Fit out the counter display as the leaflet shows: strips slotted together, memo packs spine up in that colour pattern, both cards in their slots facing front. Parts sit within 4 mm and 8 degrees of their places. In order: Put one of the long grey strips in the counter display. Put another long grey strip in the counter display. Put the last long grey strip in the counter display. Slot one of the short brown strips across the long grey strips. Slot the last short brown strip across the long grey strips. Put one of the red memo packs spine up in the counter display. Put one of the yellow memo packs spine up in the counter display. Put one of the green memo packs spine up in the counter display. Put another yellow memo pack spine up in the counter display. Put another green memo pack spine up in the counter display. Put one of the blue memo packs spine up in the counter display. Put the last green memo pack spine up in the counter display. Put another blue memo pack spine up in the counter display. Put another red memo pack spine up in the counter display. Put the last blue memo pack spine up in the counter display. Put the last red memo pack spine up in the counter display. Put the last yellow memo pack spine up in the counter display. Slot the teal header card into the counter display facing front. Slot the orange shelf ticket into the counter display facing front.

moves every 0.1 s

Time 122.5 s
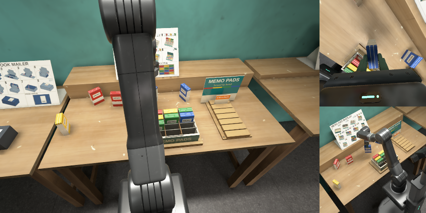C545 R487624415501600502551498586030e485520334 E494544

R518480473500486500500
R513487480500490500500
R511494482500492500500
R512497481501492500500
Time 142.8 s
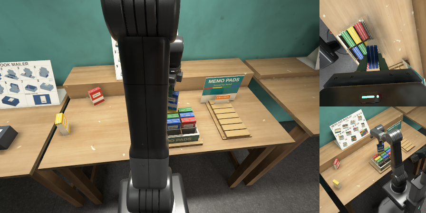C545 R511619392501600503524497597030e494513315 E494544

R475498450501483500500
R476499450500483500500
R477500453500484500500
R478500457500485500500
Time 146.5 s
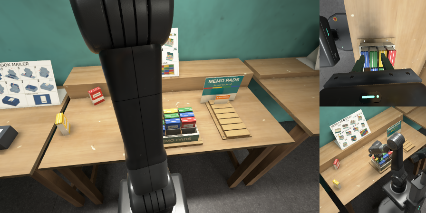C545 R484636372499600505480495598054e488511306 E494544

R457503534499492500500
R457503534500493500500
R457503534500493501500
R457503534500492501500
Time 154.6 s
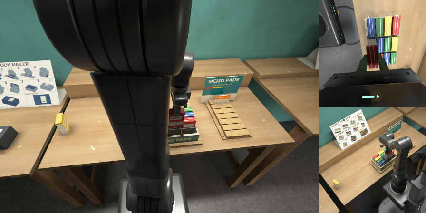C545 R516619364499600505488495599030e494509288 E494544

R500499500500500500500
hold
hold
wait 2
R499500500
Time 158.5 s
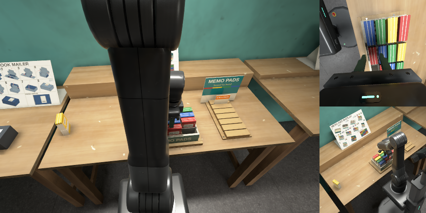C545 R512637365500600504492496600040e494510302 E494544

R451501506499512500500
R448504506499513501500
R447504506500514501500
R446503506500514501500
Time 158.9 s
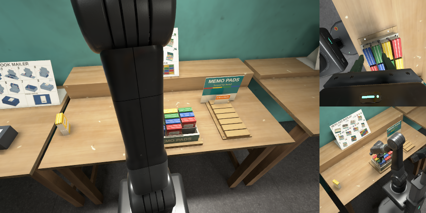C545 R488637368502600504513496599054e489510303 E494544

R446504507500514501500
R446504507500514501500
R447504506500514501500
R447504506499514501500
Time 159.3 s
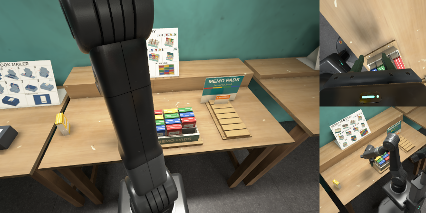C545 R466639370502600503533496594054e481512309 E494544

R447504506499514501500
R446504507500513502500
R447504506500513502500
R447504506499514501500
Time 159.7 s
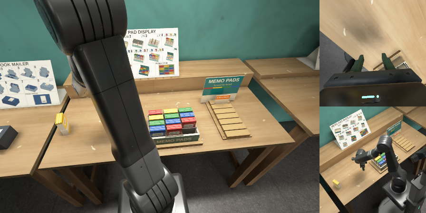C545 R443640373502600502552497586054e471515314 E494544

R447504506499514501500
R447503507500514501500
R447503506500514501500
R447503506500514501500
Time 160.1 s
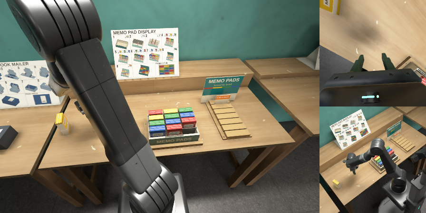C545 R420642375502600501568498573054e458520319 E494544

R448503506500513501500
R449503506500513501500
R448503506500514502500
R448503506500514502500
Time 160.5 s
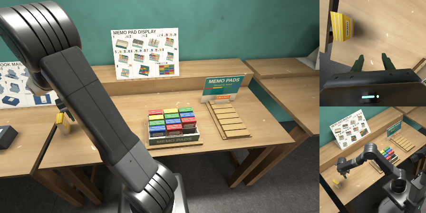C545 R397643378501600501582499557054e445528323 E494544

R449503506500513501500
R449503506500513501500
R454502505500512501500
R463501504500510501500
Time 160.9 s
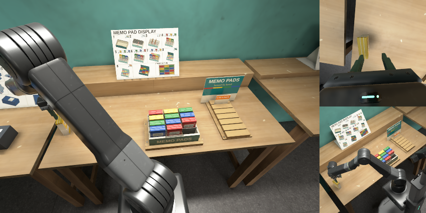C545 R375645380501600500592499540054e432537326 E494544

R477501502500506501500
R491500500
hold
hold
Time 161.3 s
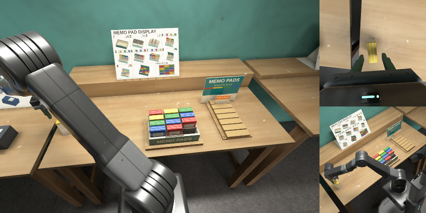C545 R369645381500600500594500535054e429541327 E494544

R501499500
R500500500
R500506500
R500512500
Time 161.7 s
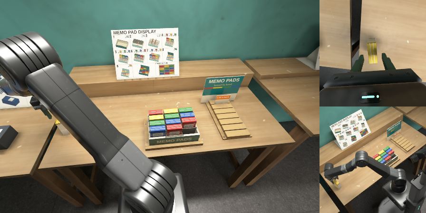C545 R368646381500600500594500535054e428541327 E494544

R500515500
R500514500
R500508500
R501502500
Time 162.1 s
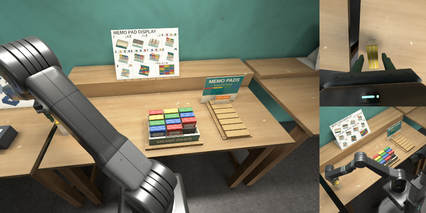C545 R368652381500600500594500535054e426544328 E494544

hold
R501499499500499500471
hold
hold
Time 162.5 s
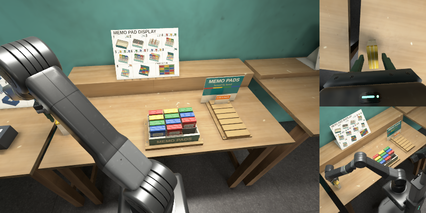C545 R368652381500600500593500536054e426544329 E494544

hold
hold
hold
R502496499
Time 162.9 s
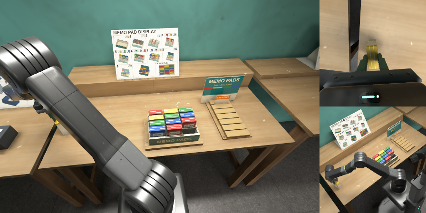C545 R368652381500600500593500536030e426544329 E494544

R504486499500501501493
R509475499500503501504
R524473497500507500500
R538478495500511500500
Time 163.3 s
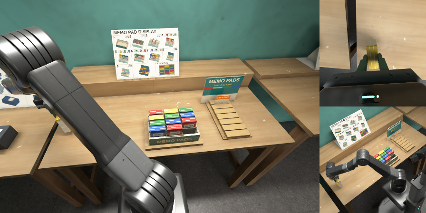C545 R375644381500600500596500529030e431538327 E494544

R548482494500515500500
R553484494500517500500
R554485494500517500500
R554485494500516500500
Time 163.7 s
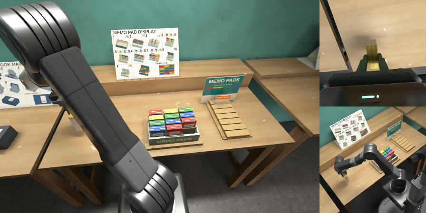C545 R397637379499600500600501505030e446527322 E494544

R554486494500516500500
R555486494500517500500
R555486494500517500500
R554485494500517500500
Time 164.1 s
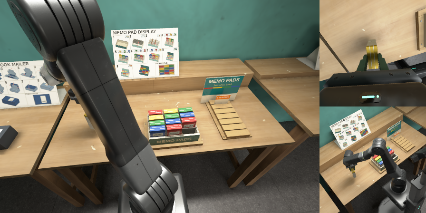C545 R420632377498600500598502480030e462518317 E494544

R554485494500517500500
R555486494500517500500
R555486495500516500500
R555486495500516500500
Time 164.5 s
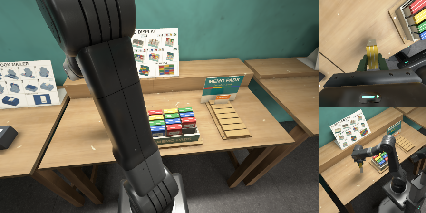C545 R443626375497600501590503457030e476513309 E494544

R555486494501517500500
R554486494501517500500
R553486495500517500500
R553488495500516499500
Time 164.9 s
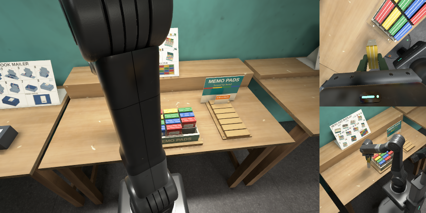C545 R466620373497600502576504435030e488510299 E494544

R553491495500516499500
R552494495500516500500
R553497496500516500500
R555499496500516499500
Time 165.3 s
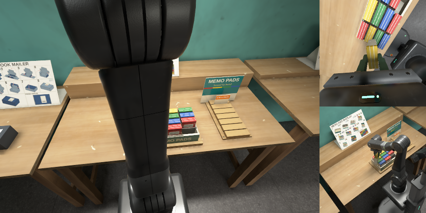C545 R489619371497600503558504419030e493509292 E494544

R556500495501517499500
R556500495501517499500
R556500495500517499500
R556500496500517500500
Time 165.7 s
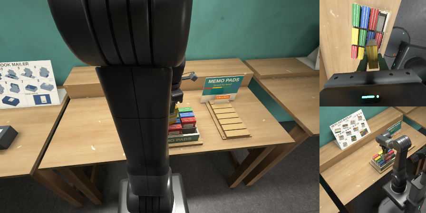C545 R513619368498600504536504407030e494509292 E494544

R556500496500516500500
R555499496500516499500
R546499496500514499500
R535500498501510499500
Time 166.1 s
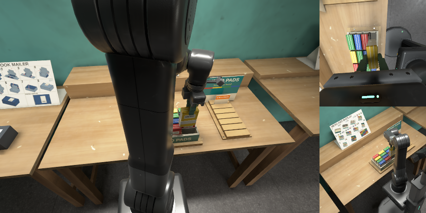C545 R534619367498600505515505401030e496509296 E494544

R519500499500505499500
R506499500
hold
hold
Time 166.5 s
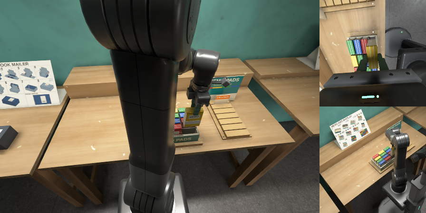C545 R537619367499600505512505401030e497510298 E494544

hold
hold
hold
R500499501
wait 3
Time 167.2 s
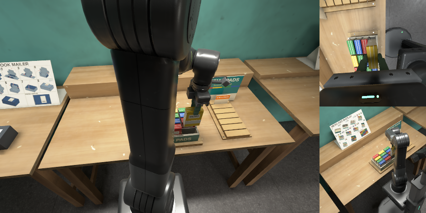C545 R537619367499600504512505401030e497510298 E494544

R499512499
R499524499
R500527500
R500524500
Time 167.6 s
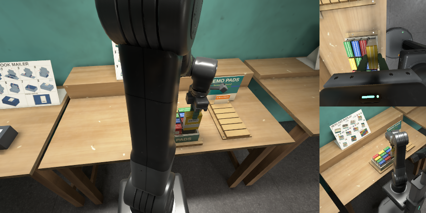C545 R537626367499600504512505401030e499510304 E494544

R500519499
R499516499
R499516500
R499519500
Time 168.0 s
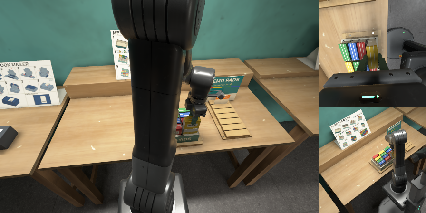C545 R537636367499600505512505401030e501511310 E494544

R500521500
R500522500
R499521499
R499519500
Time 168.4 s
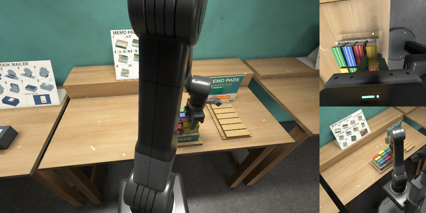C545 R537645367499600504512504401030e504514318 E494544

R499511500
hold
hold
hold
